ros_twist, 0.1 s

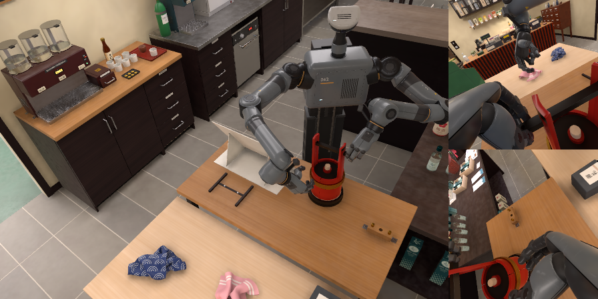R 556 -198 307, -82 45 -35, 54 40 -74, 43, tips 17 17 123, 26 76 125, 6 77 125, -13 40 67. L 457 -2 310, -13 -21 -97, -80 60 -2, 10, tips 16 -32 123, 25 -59 125, 6 -58 124, -13 -42 57. Base. Camera 1499 -364 1361, -73 -11 -68, -4 99 -12

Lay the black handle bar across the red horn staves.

right_twist: {linear: {x: 0.000, y: 0.000, z: 0.000}, angular: {x: 0.00, y: 0.00, z: 0.00}}
right_gripper: {position: 0.043}
right_thumb: {thumb_x: 0.000, thumb_y: 0.000, thumb_z: 0.000}
right_index: {index_x: 0.000, index_y: 0.000, index_z: 0.000}
right_middle: {middle_x: 0.000, middle_y: 0.000, middle_z: 0.000}
right_ring: {ring_x: 0.000, ring_y: 0.000, ring_z: 0.000}
left_twist: {linear: {x: 0.000, y: 0.000, z: 0.000}, angular: {x: 0.00, y: 0.00, z: 0.00}}
left_gripper: {position: 0.000}
left_thumb: {thumb_x: -0.030, thumb_y: 0.130, thumb_z: 0.030}
left_index: {index_x: 0.010, index_y: -0.060, index_z: 0.020}
left_middle: {middle_x: 0.000, middle_y: -0.050, middle_z: 0.020}
left_ring: {ring_x: 0.000, ring_y: 0.000, ring_z: 0.000}
cmd_vel: {linear: {x: 0.000, y: 0.000}, angular: {z: 0.00}}
